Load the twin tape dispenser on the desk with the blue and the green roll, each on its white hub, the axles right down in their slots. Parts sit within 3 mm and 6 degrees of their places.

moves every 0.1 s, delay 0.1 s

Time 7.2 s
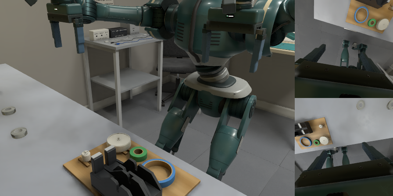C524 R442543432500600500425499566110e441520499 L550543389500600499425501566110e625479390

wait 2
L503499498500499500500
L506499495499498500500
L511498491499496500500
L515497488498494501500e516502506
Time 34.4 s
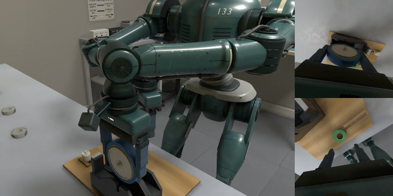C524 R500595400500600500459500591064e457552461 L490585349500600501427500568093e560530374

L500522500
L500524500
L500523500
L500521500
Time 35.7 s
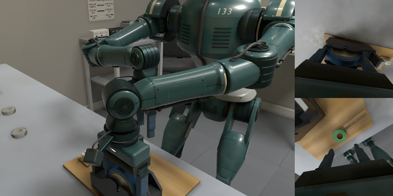C524 R500595400500600500459500591064e457552461 L490601349500600500427500569093e559539376

hold
hold
hold
L500486500
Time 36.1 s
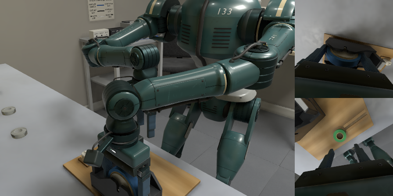C524 R500595400500600500459500591064e457552461 L490602349500600500427500569103e559539376

R499500500 L500468500
R497503497 L500442500
R494507494 L501425501
R490516490 L501426505
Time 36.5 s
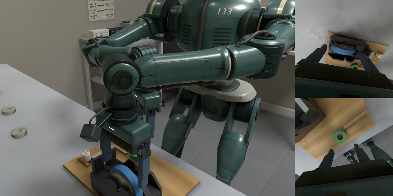C524 R499596400500600500460500591064e457552461 L490585349500600500427500569103e560533374

R488524488 L502443510
R490528490 L502467514
R495527495 L502487516500500499500
R498523498 L501498513
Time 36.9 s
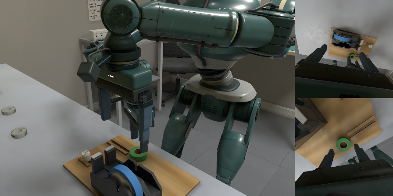C524 R495606396500600500459500591064e458555461 L490564353500600500427500568103e562520373

R499518499 L501500509
R500511500
R500506500500500500460
R500501500500500500460
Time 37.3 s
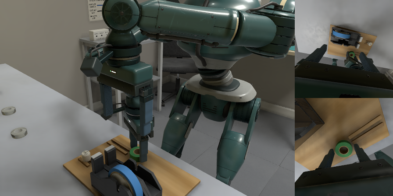C524 R494613395500600500459500591062e459558461 L491564356500600500427500568103e563520373

R500500500500500500460
R500500500500500500460
R500500500500500500490
R500500500500500500490
R500500500500500500490
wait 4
R500495500
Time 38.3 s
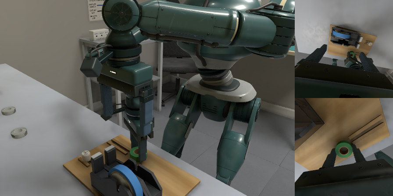C524 R494613395500600500459500591049e459558461 L491564356501600500427500568103e563520373

R500488500499500500500 L500500500500500500463
R500474500495500498500 L500500501500497500500
R500462499490500495500e487493513 L501500502500493500500
R501454495482500492500 L503500504500486500500
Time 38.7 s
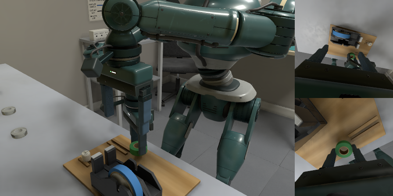C524 R494605395502600495459505591049e457556462 L491564357501600500425500566090e563520373

R502452491475500489500 L505500506500479500500
R504456485470500486500 L507500508500474500500
R505462479468500485500 L509500510500472500500
R506471474467501485500 L510500510500471500500
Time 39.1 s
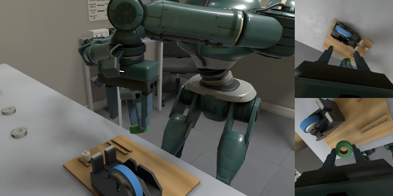C524 R496586391518590459463544582049e450555474 L493564359500600500408500540066e566520371

R506479471467501485500 L510500510500471500500
R506488471467500485500 L509500511500472500500
R506494471467500485500 L509500511501472500500
R505498472467501485500 L509500510501472500500
